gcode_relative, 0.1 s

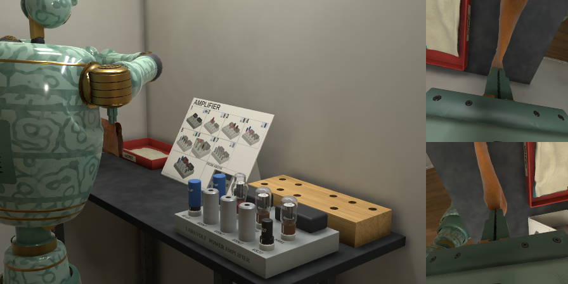R 521 84 191, 1 0 -100, 90 -44 0, 2. L 582 211 192, 1 -2 -100, -90 44 -2, 2. Base. Camera -1204 -1159 624, 87 43 -24, 44 -90 0

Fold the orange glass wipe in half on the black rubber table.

T1 G91 G1 X0.0 Y0.0 Z0.0 A0.0 B0.0 C0.0 S3.3
T2 G91 G1 X0.0 Y0.0 Z0.0 A0.0 B0.0 C0.0 S3.4
M100 (base) 8.8 -3.6 -0.1
